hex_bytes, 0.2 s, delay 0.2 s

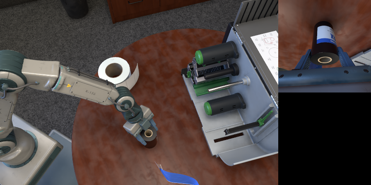R -30 961 302, 36 88 -30, 63 0 78, 64. Camera 1793, -6 89 46, 100 7 0

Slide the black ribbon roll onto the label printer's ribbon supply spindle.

7C27EE79E80182C871835
